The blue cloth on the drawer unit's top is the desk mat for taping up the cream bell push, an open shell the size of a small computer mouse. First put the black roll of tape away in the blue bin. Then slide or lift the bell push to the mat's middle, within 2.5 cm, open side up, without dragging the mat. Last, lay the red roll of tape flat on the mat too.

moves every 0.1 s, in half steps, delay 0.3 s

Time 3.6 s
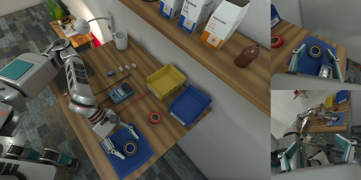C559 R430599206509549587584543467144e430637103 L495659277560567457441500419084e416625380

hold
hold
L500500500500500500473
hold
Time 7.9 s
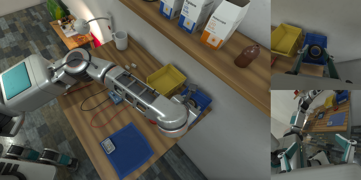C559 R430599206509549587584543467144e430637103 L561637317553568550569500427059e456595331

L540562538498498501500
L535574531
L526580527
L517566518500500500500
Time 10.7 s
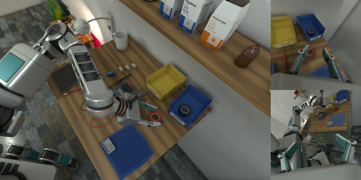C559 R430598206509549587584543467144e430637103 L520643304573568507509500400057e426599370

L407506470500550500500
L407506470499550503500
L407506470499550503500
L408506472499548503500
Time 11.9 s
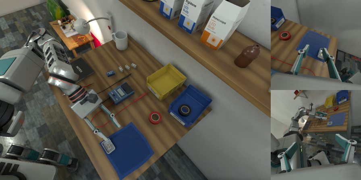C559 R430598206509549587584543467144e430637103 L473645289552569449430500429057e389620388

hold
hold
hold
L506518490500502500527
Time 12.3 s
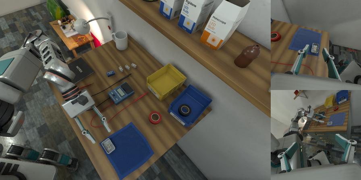C559 R430598206509549587584543467144e430637103 L466646287546569443422501438057e386621389

L514534479
L522554468
L524562465500502500500
L523564466
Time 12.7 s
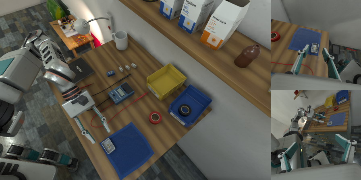C559 R430598206509549587584543467144e430636103 L466646287545569443421500438057e387621389

L517560473
L514550479
L509538486
L505522493
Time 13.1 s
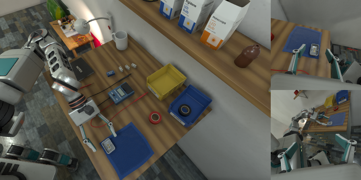C559 R430598206509549587584543467144e430636103 L470655281544569443420500439084e393619388

hold
hold
L500502500
hold
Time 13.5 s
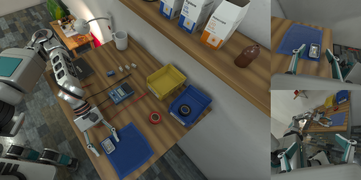C559 R430598206509549587584543467144e430636103 L472662279544569443420500439084e397619387

hold
L500500500500500500460
L500500500500500500460
L500500500500500500460
L500500500500500500460
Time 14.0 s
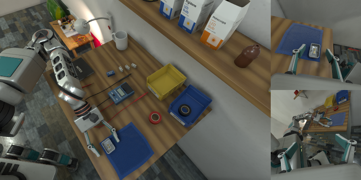C559 R430598206509549587584543467144e430637103 L472663278544569443420500439084e397619387

L500500500500500500477
hold
hold
hold
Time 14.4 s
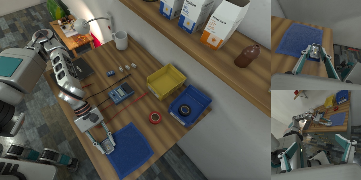C559 R430598206509549587584543467144e430637103 L472663278544569443420500439039e397619387

L504490500
L513472500
L535462497500492500500
L562468494500482500500
L582482493500472500500
L587494493500470500500e570472474
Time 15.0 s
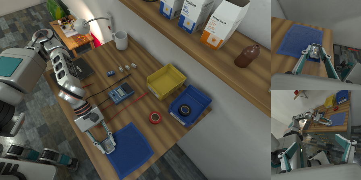C559 R430598206509549587584543467144e430636103 L474660278544569443421500439038e398618386

L577504496499474498500e560476473
L560516498499480498500
L539528497
L522532500
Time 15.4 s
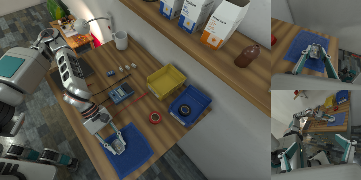C559 R430598206509549587584543467144e430636103 L487658277552569450431500428038e409613382

L511524499
L503514501
hold
hold
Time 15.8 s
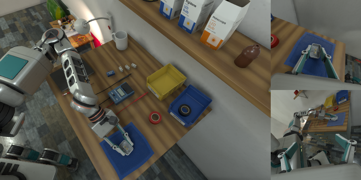C559 R430599206509549587584543467144e430637103 L492662277555569452434500425038e413613381

hold
L500500500500500500540
L500500500500500500540
L500500500500500500540
L500500500500500500537
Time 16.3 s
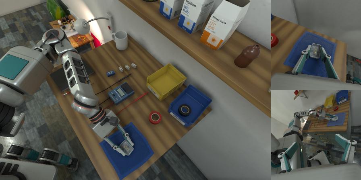C559 R430598206509549587584543467144e430636103 L492663277555569452434500424038e413613381

hold
hold
L500498500
L498480501
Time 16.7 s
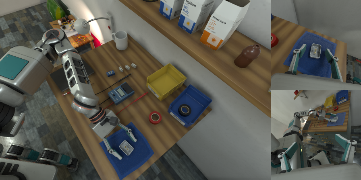C559 R430598206509549587584543467144e430637103 L492663277555569452434500424084e413613381

L498458505500498500500
L504436520500494500500
L515428537500488500500
L533442557499476498500
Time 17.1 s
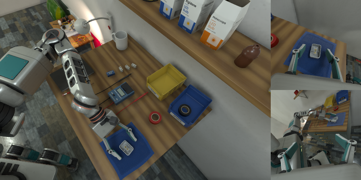C559 R430598206509549587584543467144e430637103 L492661277555569453435500424084e413613381

L548462570499466498500
L555482579499458498500
L563488585499454498500
L562490587501452497500e502492499
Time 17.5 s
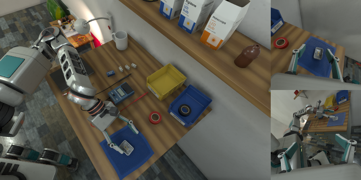C559 R430598206509549587584543467144e430637103 L495651283559569457441500419084e411612382

L561490585500452496500e505490497
L559490582500454496500
L554492578498458496500
L547494568499464498500
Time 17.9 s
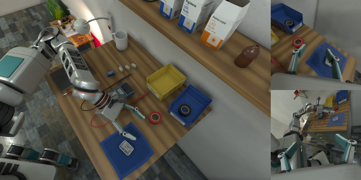C559 R430598206509549587584543467144e430637103 L505649297568568473463500407084e410612382

L538496555501470497500
L523496535502480499500
hold
hold
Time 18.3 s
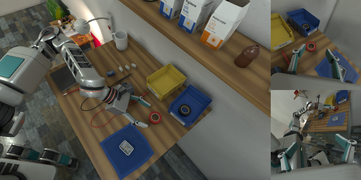C559 R430598206509549587584543467144e430636103 L514648310574566490487499401084e411611381

hold
hold
hold
L512518498
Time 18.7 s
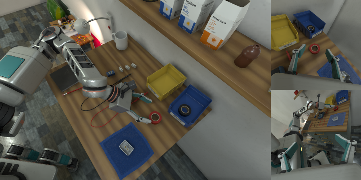C559 R430598206509549587584543467144e430636103 L516647313575566494492500400084e412610381

L526534498
L541554496
L546564498
L542564498
L535560497e525504487
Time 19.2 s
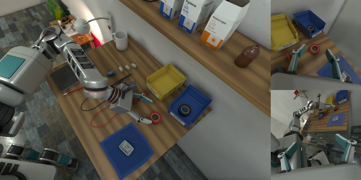C559 R430598206509549587584543467144e430636103 L517649312575566494492500400084e413610380

L526548498
L517538498
L509524500
hold
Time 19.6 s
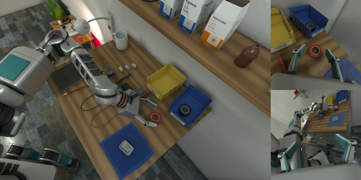C559 R430598206509549587584543467144e430636103 L524660312574567494492500400084e418612378

hold
hold
L498500501500500500473
hold
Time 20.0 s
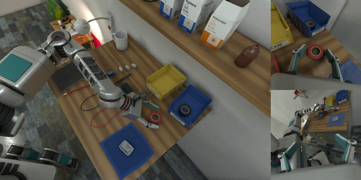C559 R430598206509549587584543467144e430637103 L527665312575566494492500400084e420612377

hold
hold
L499496498
L499478494
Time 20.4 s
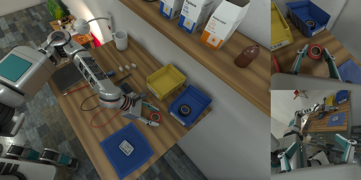C559 R430598206509549587584543467144e430637103 L526665312575566494492500400059e420612377

L493458483
L481450456500502500500
L468456426500506500500
L456474399500508500500
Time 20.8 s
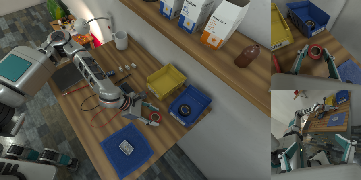C559 R430598206509549587584543467144e430637103 L526663312575566494492500400060e420612377

L450488384500510500500e546474467
L447496383500508500500
L451498390500508500500
L456504403500508500500
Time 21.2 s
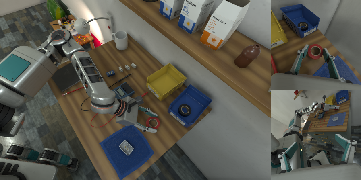C559 R430598206509549587584543467144e430636103 L521657300574566492489500401060e423609375

L462512416
L471524436
L480532454498504501500e527498474
L488534473e517502484
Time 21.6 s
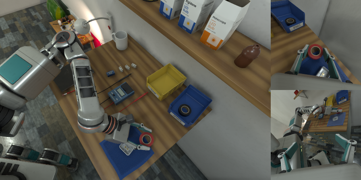C559 R430598206509549587584543467144e430636103 L513657282574566489484500401060e432606368

L493530486e511506490
L496520493
L499512498
hold
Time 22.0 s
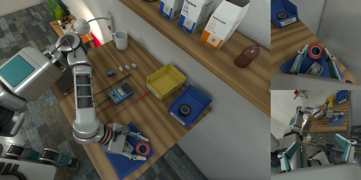C559 R430598206509549587584543467144e430636103 L510661275574566487483500402060e437605363

hold
L500500500
hold
L500500500500500500524
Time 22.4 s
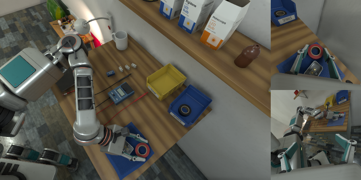C559 R430598206509549587584543467144e430636103 L510663274574566486482500402060e438606363

hold
hold
hold
hold
hold
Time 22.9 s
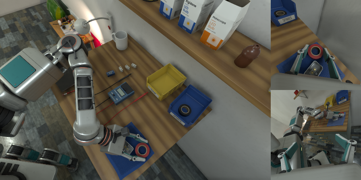C559 R430598206509549587584543467144e430637103 L510663274574566486482500402065e438606363

L498488501
L496470502
L488442502
L477418503
L461406507
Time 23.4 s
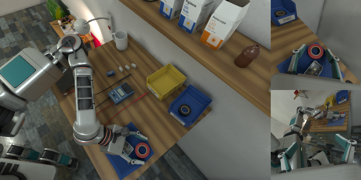C559 R430598206509549587584543467144e430637103 L510663274574566486482500402084e438606363

L444400509e465450514
L434406512e460454519
L432414513
L439430512
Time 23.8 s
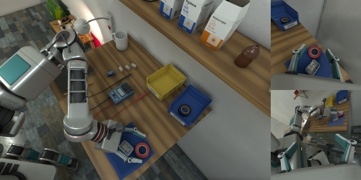C559 R430598206509549587584543467144e430637103 L505650275574566486482499402084e435602365

L450444508
L464460505
hold
L492490502
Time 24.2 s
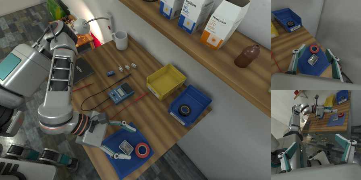C559 R430599206509549587584543467144e430637103 L494635277574566486482499402084e427595368

L498498501
hold
hold
hold
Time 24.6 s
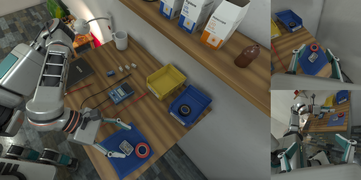C559 R430599206509549587584543467144e430637103 L491632277574566486482500402084e426593369

hold
hold
hold
hold
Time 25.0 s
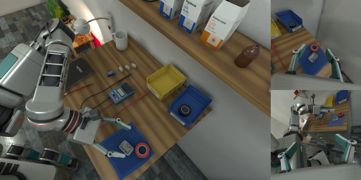C559 R430598206509549587584543467144e430636103 L491632277574566486482500402084e426593369

hold
hold
hold
hold
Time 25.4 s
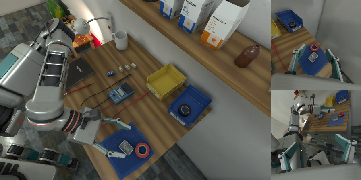C559 R430598206509549587584543467144e430636103 L491632277574566486482500402084e426593369

done
